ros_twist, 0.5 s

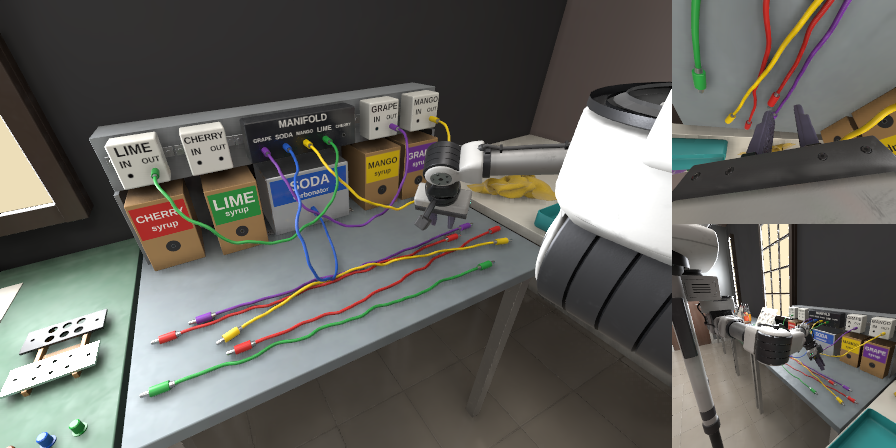R 659 -239 84, 30 -41 -86, 80 60 0, 28. Base. Camera 184 253 499, 77 -34 -54, -43 -90 -5

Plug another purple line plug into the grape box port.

twist: {linear: {x: 0.050, y: -0.210, z: -0.022}, angular: {x: 0.18, y: 0.06, z: -1.09}}
gripper: {position: 0.028}
cmd_vel: {linear: {x: 0.000, y: 0.000}, angular: {z: 0.000}}
